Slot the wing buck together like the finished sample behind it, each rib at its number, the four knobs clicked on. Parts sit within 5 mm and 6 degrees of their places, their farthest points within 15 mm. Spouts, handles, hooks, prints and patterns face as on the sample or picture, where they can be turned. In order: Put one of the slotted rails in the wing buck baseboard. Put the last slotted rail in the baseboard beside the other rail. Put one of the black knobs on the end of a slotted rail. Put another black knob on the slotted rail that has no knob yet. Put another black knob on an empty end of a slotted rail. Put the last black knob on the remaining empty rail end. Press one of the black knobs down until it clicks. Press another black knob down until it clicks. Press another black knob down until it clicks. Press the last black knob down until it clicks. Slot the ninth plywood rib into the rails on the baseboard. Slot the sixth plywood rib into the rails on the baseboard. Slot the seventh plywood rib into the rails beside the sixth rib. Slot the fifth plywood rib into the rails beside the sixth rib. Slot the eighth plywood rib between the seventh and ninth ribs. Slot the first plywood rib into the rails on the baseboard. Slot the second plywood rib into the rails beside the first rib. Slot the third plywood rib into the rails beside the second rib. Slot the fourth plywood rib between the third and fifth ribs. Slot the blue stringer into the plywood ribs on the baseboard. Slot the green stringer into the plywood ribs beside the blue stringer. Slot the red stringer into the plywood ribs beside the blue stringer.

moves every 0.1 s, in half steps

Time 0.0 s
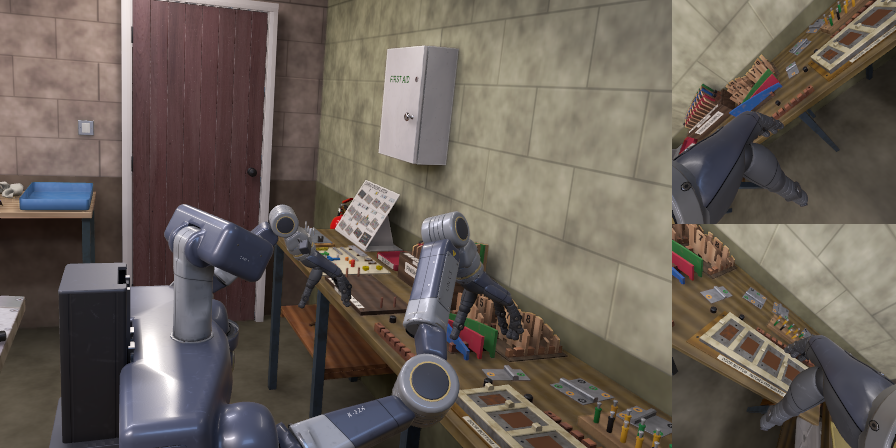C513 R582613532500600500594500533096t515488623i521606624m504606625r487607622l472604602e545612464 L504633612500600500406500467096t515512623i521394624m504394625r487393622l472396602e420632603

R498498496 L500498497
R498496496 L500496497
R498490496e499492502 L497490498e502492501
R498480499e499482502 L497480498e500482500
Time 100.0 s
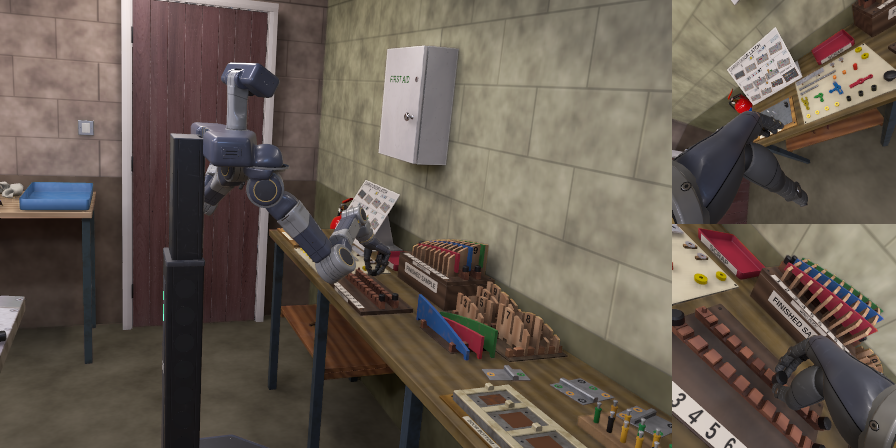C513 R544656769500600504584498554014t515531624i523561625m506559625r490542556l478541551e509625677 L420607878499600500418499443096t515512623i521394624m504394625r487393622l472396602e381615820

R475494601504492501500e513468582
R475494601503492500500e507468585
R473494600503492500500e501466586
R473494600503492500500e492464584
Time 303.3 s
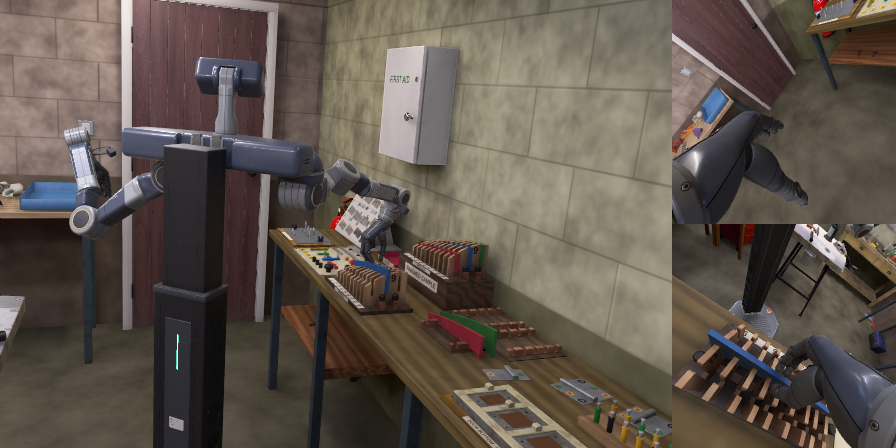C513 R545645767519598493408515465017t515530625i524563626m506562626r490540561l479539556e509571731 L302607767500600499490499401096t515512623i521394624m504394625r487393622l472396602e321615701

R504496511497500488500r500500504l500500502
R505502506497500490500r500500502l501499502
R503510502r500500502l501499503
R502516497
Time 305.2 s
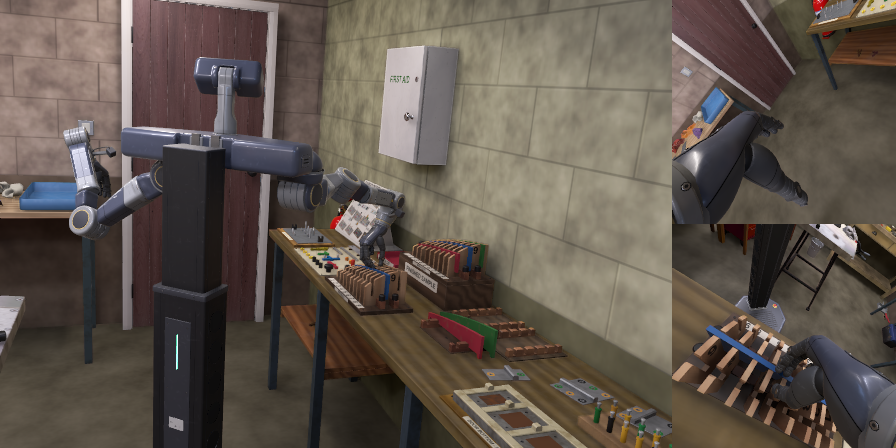C513 R546650769525596492409521465016t515530625i524560625m507562625r490541566l479539559e511577730 L302607767500600499490499401096t515512623i521394624m504394625r487393622l472396602e321615701

R505478496i501509502
R508454489500506500500
R514434478502518501500i500499500m500499500
R518446469503528502500i499495499e501450498
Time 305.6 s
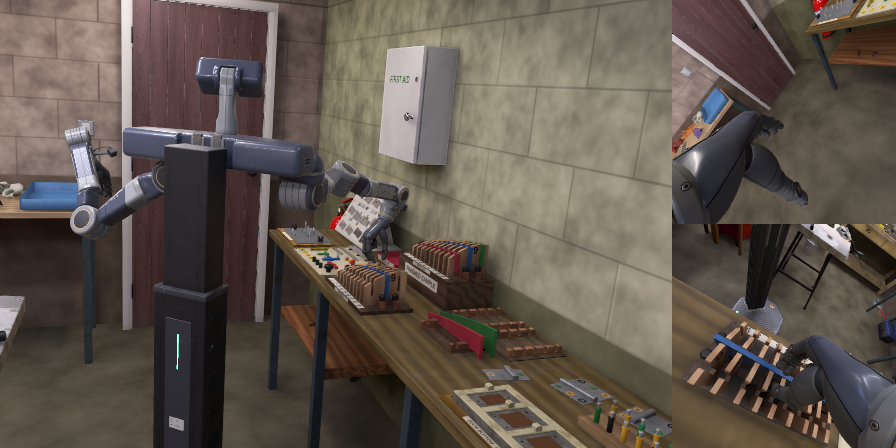C513 R548642767524597490407520471021t515530625i524568626m507564626r490541566l479539559e508570732 L303607768500600499490499401096t515512623i521394624m504394625r487393622l472396602e321615701

R525474464503534502500e515466494
R531496461502538504500i500497499e521482488
R533502462502538504500m500499500e522484487
R531504461503538502500i500499500
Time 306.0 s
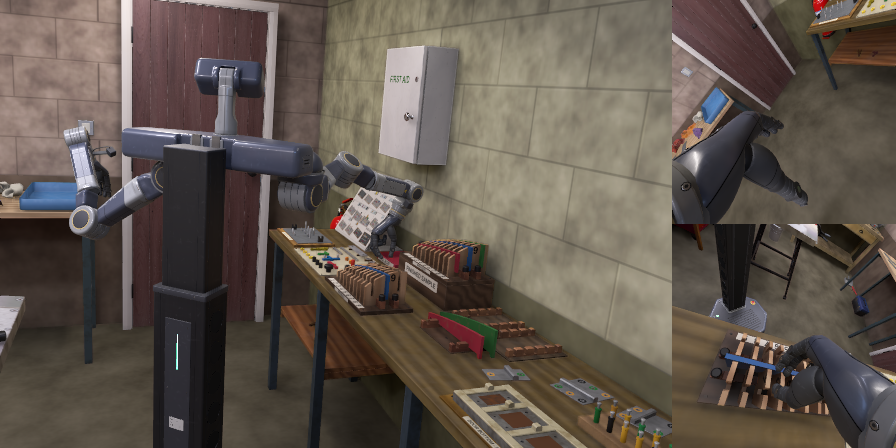C513 R554639759519597486402518498018t515530625i524563625m507563626r490541566l479539559e512563730 L302607767500600499490499401096t515512623i521394624m504394625r487393622l472396602e321615701

R530502460503538502500
R530500460503538502500
R529498462504536501500
R529500462504536501500
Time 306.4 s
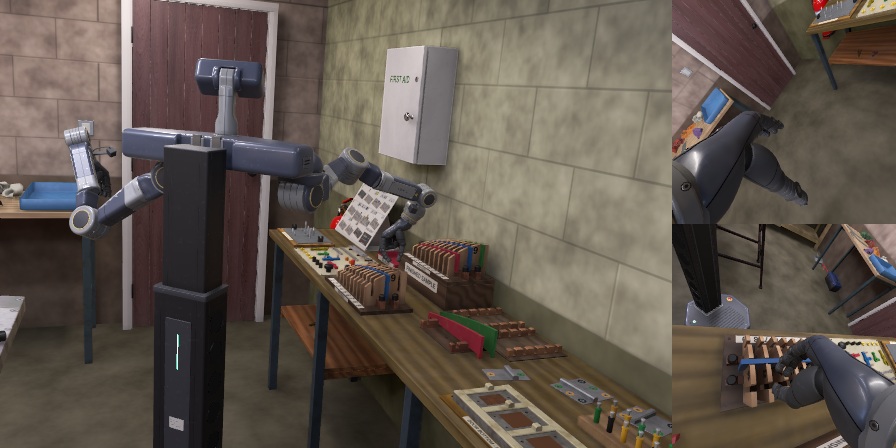C513 R560639751513598485405517526017t515530625i524563625m507563626r490541566l479539559e515560727 L302607767500600499490499401096t515512623i521394624m504394625r487393622l472396602e321615701

R529502462504538501500
R531502461503538500500e524484485
R531502461503538500500e521488486
R530500460504538501500e513502492
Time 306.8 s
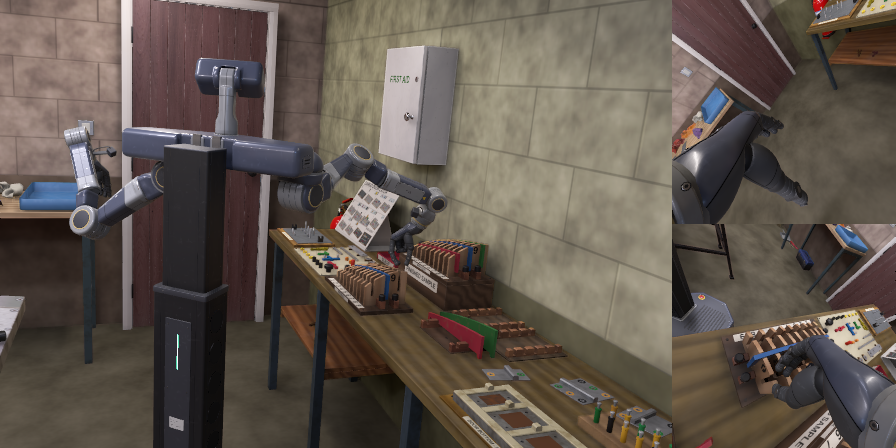C513 R566640743508598484417515553017t515530625i524563625m507563626r490541566l479539559e519557724 L302607767500600499490499401096t515512623i521394624m504394625r487393622l472396602e321615701

R530500460504536501500
R529500462504536501500
R529502462506538499500
R530502460504538498500
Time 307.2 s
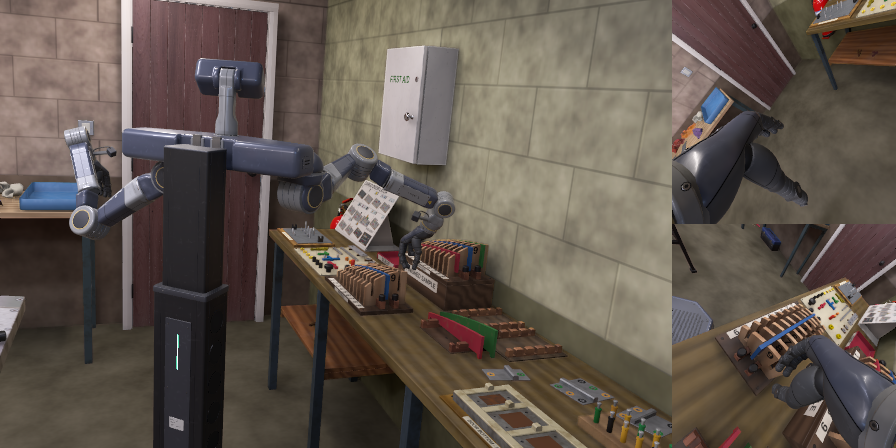C513 R572640735503599486435513575017t515530625i524563625m507563626r490541566l479539559e523556722 L302607767500600499490499401096t515512623i521394624m504394625r487393622l472396602e321615701

R530502460503536500500
R529500462503536500500
R527500460504538498500e514486485
R527500460504538498500e514486485
